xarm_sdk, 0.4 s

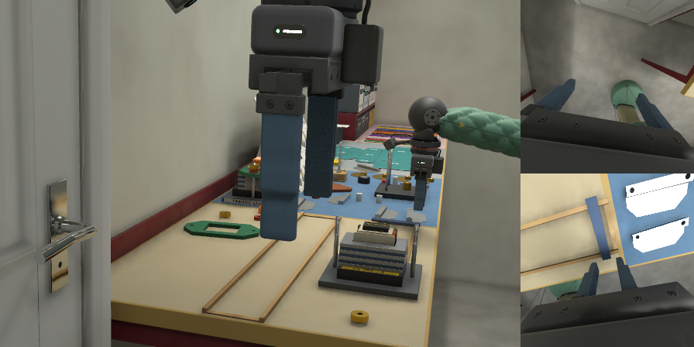R 558 -684 63, 1 0 -100, -4 -100 0, 33. L 605 468 321, 0 0 -100, 0 -100 0, 110. Base. Camera 518 893 422, 26 -95 -19, -96 -27 4
right.set_servo_cartesian([558.5, -684.1, 62.8, -179.8, -0.3, -2.5])
right.set_gripper_position(252)
left.set_servo_cartesian([605.5, 468.0, 321.3, -180.0, 0.1, 0.0])
left.set_gripper_position(850)
base.move(0.0, 0.0, 0.0)

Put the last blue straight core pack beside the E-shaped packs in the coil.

right.set_servo_cartesian([559.0, -681.8, 62.9, -179.8, -0.4, -2.6])
left.set_servo_cartesian([605.3, 468.0, 321.4, -180.0, 0.1, 0.0])
